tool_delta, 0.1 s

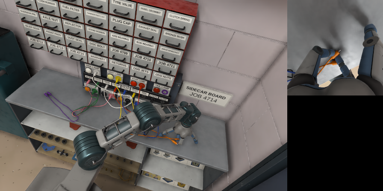R 347 929 594, 1 100 0, -14 1 -99, 7, tips 0 -14 155, 111 0 148, 0 12 155, -111 0 149. Base. Camera 1644, 10 70 71, 99 -14 0

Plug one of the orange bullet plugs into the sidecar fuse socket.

R500501500500500500493t500508496i493500504m500487493r507500504 B500500500
